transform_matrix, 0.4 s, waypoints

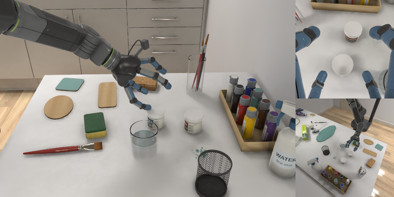R 636 182 906, 77 6 -64, -40 -74 -54, 110, tips 0 -63 147, 63 0 147, 0 63 147, -63 0 147. Camera 600 -590 1375, 1 84 -55, 100 -2 -1
matrix: 0.507 -0.396 0.766 0.636 -0.667 -0.743 0.057 0.182 0.546 -0.539 -0.641 0.906; gripper: 0.110; thumb: 0.000 -0.063 0.147; index: 0.063 0.000 0.147; middle: 0.000 0.063 0.147; ring: -0.063 0.000 0.147

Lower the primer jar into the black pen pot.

matrix: 0.507 -0.396 0.766 0.652 -0.672 -0.738 0.063 0.188 0.541 -0.546 -0.640 0.865; gripper: 0.109; thumb: 0.000 -0.061 0.147; index: 0.062 0.000 0.147; middle: 0.000 0.062 0.147; ring: -0.062 0.000 0.147
